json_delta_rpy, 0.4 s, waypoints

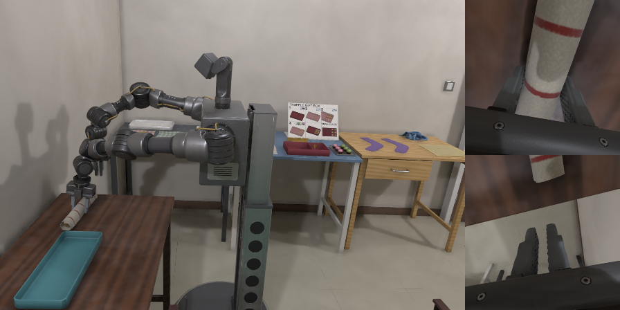R 621 -219 892, 0 0 -100, 100 -4 0, 12. L 654 -21 802, 14 -1 -99, -99 5 -14, 43. Base. Camera 120 1446 1584, -8 -94 -33, -100 6 6

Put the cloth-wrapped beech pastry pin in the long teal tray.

{"right": {"position": {"x": -0.1, "y": -0.2, "z": 0.1}}, "left": {"position": {"x": -2.4, "y": 11.2, "z": 59.1}, "rotation": {"roll": 0.0, "pitch": 0.3, "yaw": 0.0}, "grip": 0.23}}
